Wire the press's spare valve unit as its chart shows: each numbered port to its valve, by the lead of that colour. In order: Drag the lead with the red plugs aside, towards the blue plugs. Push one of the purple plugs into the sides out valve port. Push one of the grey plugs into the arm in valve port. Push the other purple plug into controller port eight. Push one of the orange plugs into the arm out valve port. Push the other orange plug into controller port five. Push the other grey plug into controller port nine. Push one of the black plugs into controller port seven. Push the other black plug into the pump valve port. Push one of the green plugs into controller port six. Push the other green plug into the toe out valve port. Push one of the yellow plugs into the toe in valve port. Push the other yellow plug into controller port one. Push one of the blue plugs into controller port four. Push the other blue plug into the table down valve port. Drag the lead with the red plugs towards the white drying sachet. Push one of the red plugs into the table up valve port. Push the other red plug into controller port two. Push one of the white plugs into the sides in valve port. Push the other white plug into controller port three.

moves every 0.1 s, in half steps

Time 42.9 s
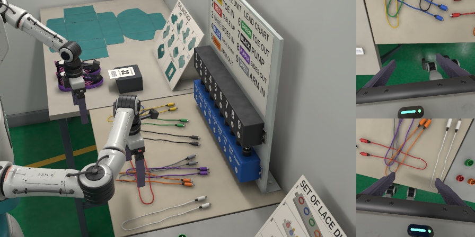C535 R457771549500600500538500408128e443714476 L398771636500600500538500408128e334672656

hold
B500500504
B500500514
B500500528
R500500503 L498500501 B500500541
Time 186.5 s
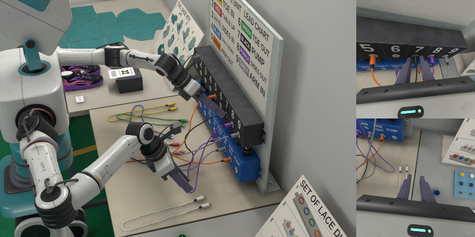C535 R501760521548587514527500404026e423710453 L532746594570571492525465410026e436719653

L497498500
hold
hold
hold
R491504512499522498500 L474482499
R484510525500546497500 L446464501503500500500
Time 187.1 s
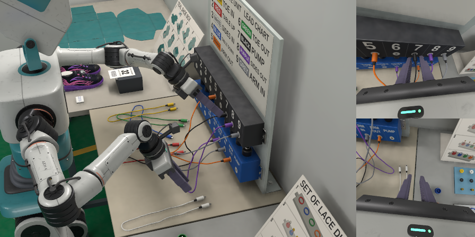C535 R500761522550586508515500401026e425709453 L528743594570571492524465409026e436718654

R477512535500560497500e573454540 L420462503510500503500
R472512536499570498500e599442568 L404472505516500505500
R469514539498576497500 L405490537516500508500
R465516544499580496500 L414510578513500510500
R464514548500582497500 L424520605510500510500e466512591
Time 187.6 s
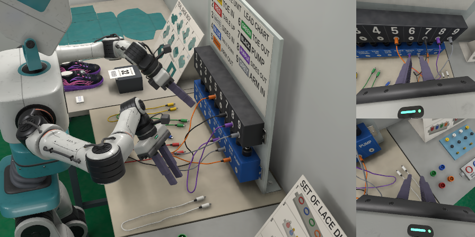C535 R492764533545585472448500414026e451695475 L504739605567574500525478406026e432717666

R459516549499582498500e583472633 L433526614507500510500e452514599
R458518547498582497500e562464634 L439528614506500511500e444516598
R458516547498582497500e541466627 L439528614506500511500
R458514550499580498500e526478613 L437528616507500510500
R454516552497580500500e520498595 L437528616507500510500
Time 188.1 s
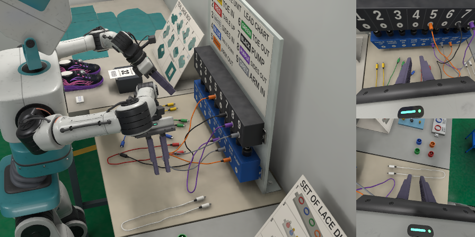C535 R481768545517583447405500469026e466687510 L488745633562578504526484405026e416721693

R454516552497580500500e511500584 L439526614507500510500
R454516555497580500500e506504568 L439526614506500511500
R455514557497582500500e508520550 L437528616506500511500
R455516559498582501500e508528534 L439528614507500510500
R456516561498580501500 L439526612506500508500
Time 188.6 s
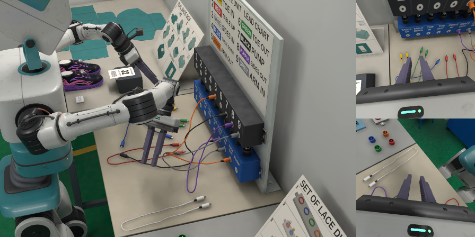C535 R467773562469581450415500552026e469691528 L469753667555583508526492404026e386722712

R457516563498580501500 L439524612506500508500
R457516565498580501500 L438524613506500508500
R460516566500580503500 L441524610506500508500
R461516567500580503500 L450520593506500508500
R464516568500582503500 L462514569505498506500
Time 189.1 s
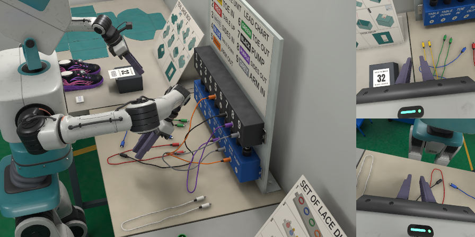C535 R455778581441579484475500597026e470698526 L453759696550586513526499404026e354716717

R466516568501582504500 L479510539
R470514570501582504500 L492504513
R472518569502580503500
R474526565501574502500
R481536545501552502500
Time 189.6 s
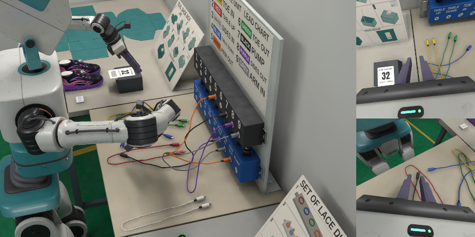C535 R447783599443577529546501589026e470700513 L451760699549586514527500404026e350714717

R491548522503526500500
R498536507503510500500
R500514500
hold
R500500500499500498500
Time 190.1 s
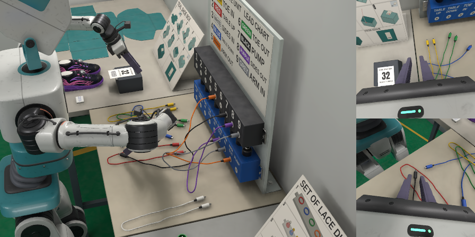C535 R446789601445576534553500585026e470703512 L451760699549586514527500404026e350714717

R500500500
hold
R498502501
R490514507501494502500
R478530514501488502500
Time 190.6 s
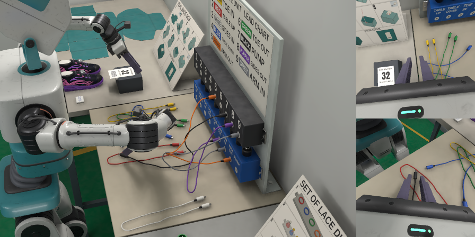C535 R445792602444576533551500586026e470704514 L451760699549586514527500404026e350714717

R476538515500488500500
R480538513
R486526508
R495512504500500500474
hold
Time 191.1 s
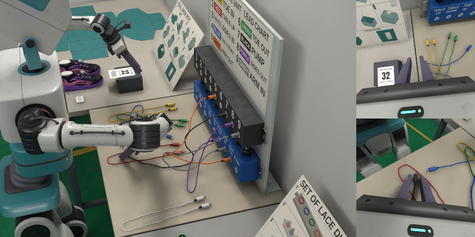C535 R441798604443576530547500588026e471709519 L451760699549586514527500404026e350714717

hold
hold
R499500498500500500500
hold
hold
hold
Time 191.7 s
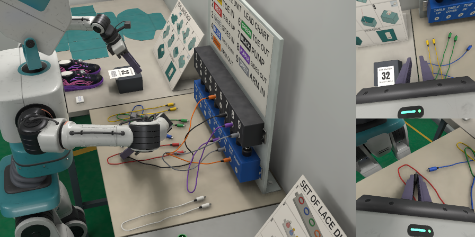C535 R441798604443576530547500588012e471709519 L451760699549586514527500404026e350714717

R500470500
R502440496500494500500
R509434478500470500500
R514444459500444500500
R521460449498428501500
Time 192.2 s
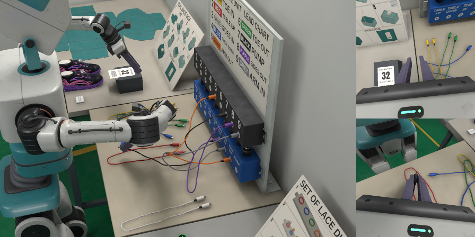C535 R442787601439576521533500594012e471703520 L451760699549586514527500404026e350714717

R525474441498420501500
R528482438500418500500
R533484437500416500500
R536484438498416501500e492486559
R537482439499416498500
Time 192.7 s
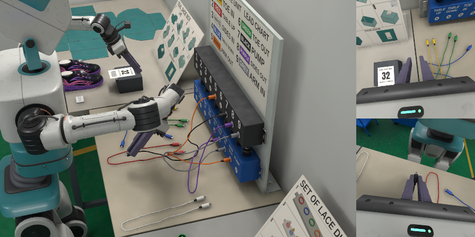C535 R451779583443576469452499588012e470702536 L451760699549586514527500404026e350714717

R539482443499416498500
R542484446500418500500
R548486451500418500500e490468520
R556486458499418498500e486452518
R560488467499418498500e487456510
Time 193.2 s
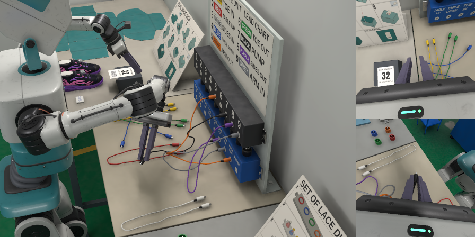C535 R464775569483576438404500527012e467694542 L451760699549586514527500404026e350715717

R564490472500418500500e492464493
R566490475500418500500
R566490478500420500500
R564490482500420500500
R564490484500418500500
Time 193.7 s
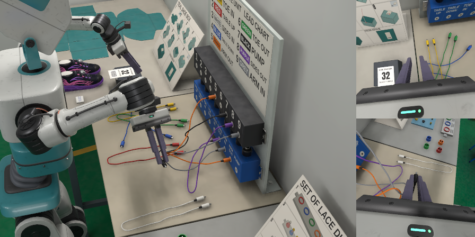C535 R483772562532576444413500451012e466684534 L451760699549586514527500404026e350714717

R564490484500418500500e496480415
R562490486500420500500
R559490488500420500500
R556490490498420501500e475504368
R554492492501420502500e466546343
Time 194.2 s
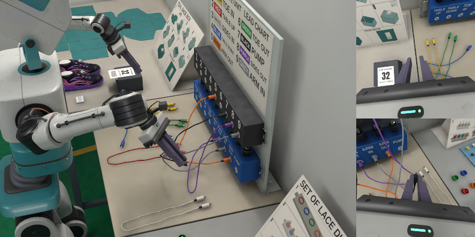C535 R499770559562577483474500404012e463681505 L451760699549586513527500404026e350714717

R560492492500422500500e453564342
R572494498499436498500e457558387
R582496508499454498500e476542443
R581500514500474500500
R575504516502490499500
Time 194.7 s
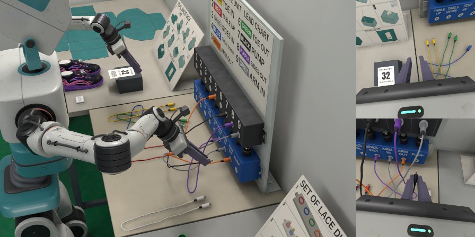C535 R519769560562577516525500403012e455694481 L451760699549586514527500404026e350714717

R569504518
R563508517
R551520514
R534534509
R518544504
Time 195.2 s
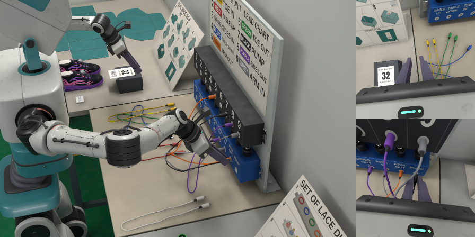C535 R534773564562577517526500403012e461696489 L451760699549586514527500404026e350715717

R507548502500500500500
R500548500
R498544501e507514510
R500526500
R500508500
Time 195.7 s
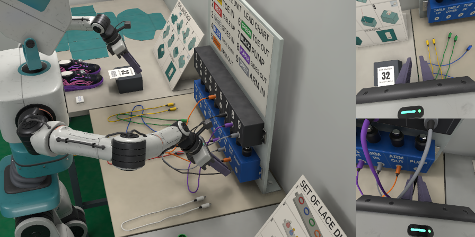C535 R535784564562577517526500403012e463701492 L451760699549586514527500404026e350715717

hold
hold
hold
hold
R506498501500500497500
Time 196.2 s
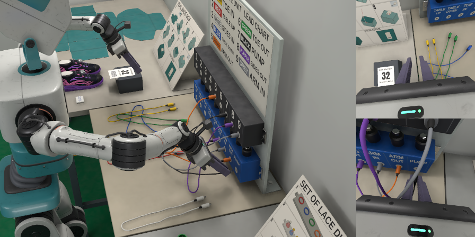C535 R535785564562577517526500403012e463701492 L451760699549586514527500404026e350715717

R511496502
R515498504500500497500
R519500505
R519500505500500497500
R524500505502500496500
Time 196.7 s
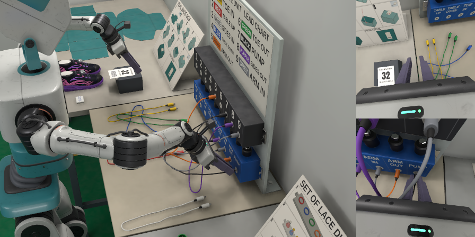C535 R539784565564575517526500403012e464702493 L451760699549586514527500404026e350715717

R526500505
R529498505501500494500
R530494507
R530494507
hold
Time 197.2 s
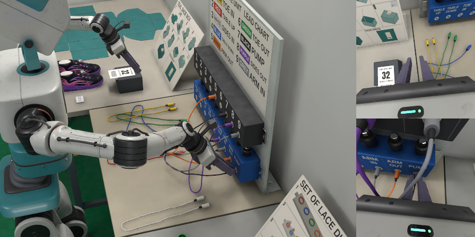C535 R539785565563576517526500403012e465702494 L451760699549586514527500404026e350715717

hold
R515494504502500493500
R502494499502500496500
R488494497
R476494495500500500500
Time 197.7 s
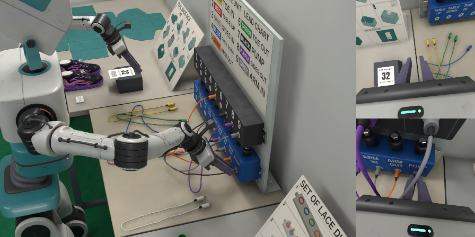C535 R538785565564575517526500403012e464702493 L451760699549586514527500404026e350715717

R479496496
hold
hold
hold
hold
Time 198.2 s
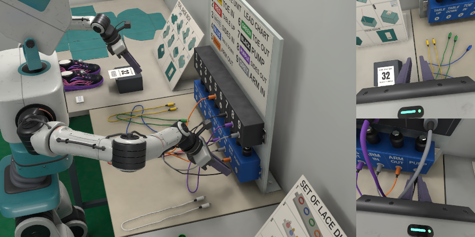C535 R536784564563575517526500403012e463702491 L451760699549586514527500404026e350715717

hold
R499498498499500506500
R497496500497500510500
R497498500499500508500
R500500500
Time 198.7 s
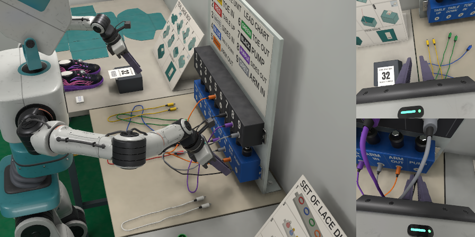C535 R535784564559579516526500403012e464700492 L451760699549586514527500404026e350715717

R510498503500500500500
R516498505
R519500505500500497500
R521502504
R524500505501500494500
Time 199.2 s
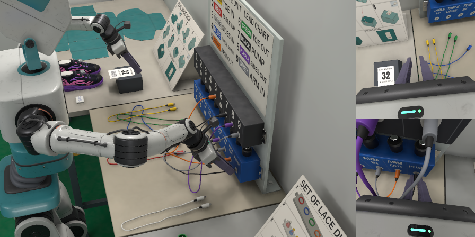C535 R539784565560579516526500403012e465701494 L451760699549586514527500404026e350715717

R525496506
R524496505
hold
R518498504
R515496504
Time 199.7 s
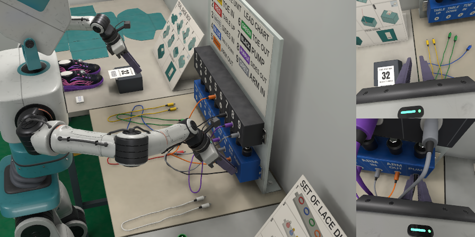C535 R540784565560578516526500403012e465701495 L451760699549586514527500404026e350715717

hold
hold
R506498501502500499500
R496498498501500502500e498492497
R494498499
R494498499498500501500
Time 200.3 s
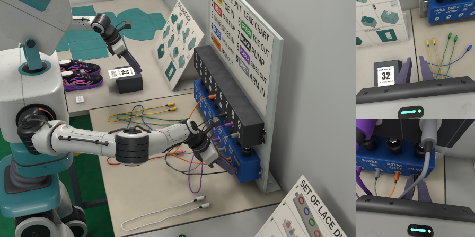C535 R540784565560578516526500404012e465700495 L451760699549586514527500404026e350714717

hold
hold
R494498499500500500514
hold
hold
